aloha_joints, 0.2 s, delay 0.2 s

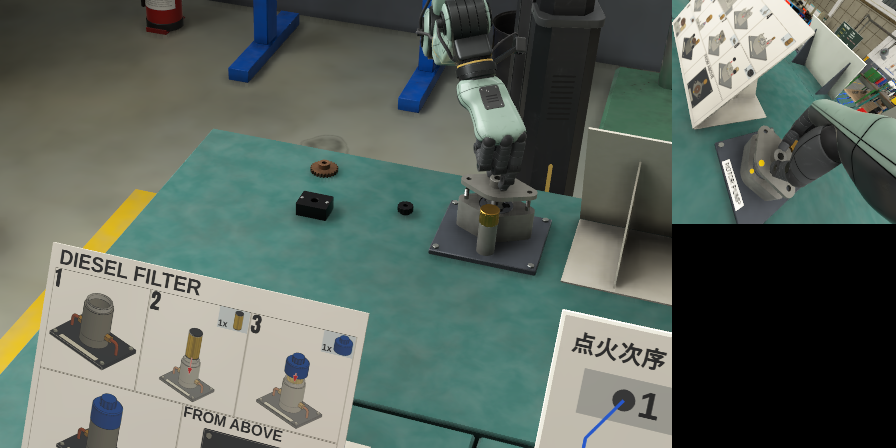R joints -88 -9 134 13 -90 -16, 26 385 120, -2 -1 -100, -32 95 0, 10, tips 21 36 149, 22 75 150, 8 54 76, -13 52 68. Torso joints 727. Base. Camera 312 1957 1099, -1 -82 -57, -100 0 2
[-1.542, -0.153, 2.339, 0.226, -1.574, -0.274, 0.08, 0.021, 0.036, 0.149, 0.022, 0.075, 0.150, 0.008, 0.054, 0.076, -0.013, 0.052, 0.068, 0.727, 0.000, 0.000, 0.000]

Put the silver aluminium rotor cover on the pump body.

[-1.542, -0.171, 2.320, 0.226, -1.538, -0.283, 0.00, 0.022, 0.052, 0.144, 0.024, 0.059, 0.145, 0.008, 0.054, 0.076, -0.013, 0.052, 0.068, 0.727, 0.000, 0.000, 0.000]
